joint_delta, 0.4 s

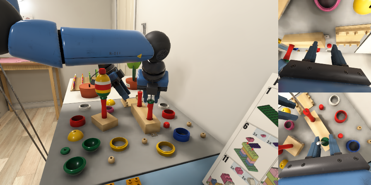R joints -7 13 77 28 -75 117, 561 -52 128, 20 49 -85, 92 -39 0, 27. L joints -8 -6 90 9 -50 -16, 511 123 80, 54 -21 -82, 36 93 0, 43. Torso joints 830. Base. Camera 347 -536 339, 31 89 -34, 95 -31 4

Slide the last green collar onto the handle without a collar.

R500501499499500501511
